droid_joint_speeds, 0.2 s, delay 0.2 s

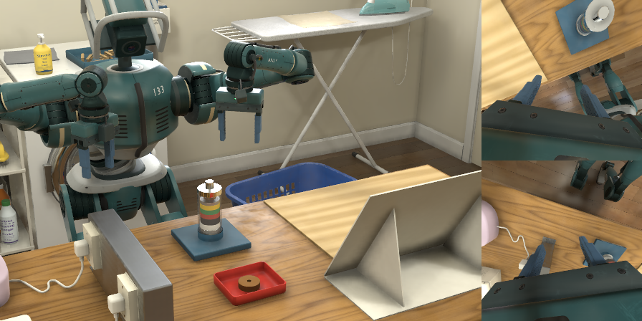R joints 121 47 -94 107 -65 102 -149, 401 -198 206, 0 -1 -100, -50 87 -1, 66. L joints 116 38 -86 97 114 -107 -154, 424 159 230, -1 0 -100, -61 -79 0, 76. Torso joints 256. Base. Camera 2027 -637 902, -83 41 -38, 45 89 0

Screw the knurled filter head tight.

done
